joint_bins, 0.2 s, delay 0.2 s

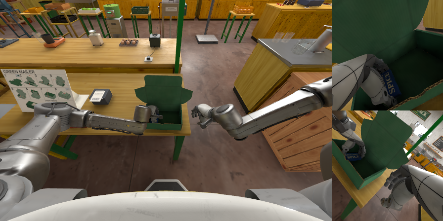R joints 83 67 -127 139 -3 -58 115, 488 -178 927, 8 3 -100, 95 29 9, 34, tips 14 26 134, 25 76 135, 6 76 135, -11 76 131. L joints 54 44 -90 116 14 -69 103, 564 73 827, 0 -11 -99, -100 5 0, 82, tips 10 0 134, 25 -99 136, 7 -99 135, -11 -100 131. Torso joints 770. Base. Head 0 52. Camera 132 0 1462, 62 0 -79, 0 -100 0

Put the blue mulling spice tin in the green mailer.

128 128 128 128 128 128 128 83 128 128 128 128 128 128 128 128 128 128 128 128 128 128 128 128 128 128 128 167 128 134 127 128 125 127 128 127 128 128 127 128 128 128 128 128 128 128
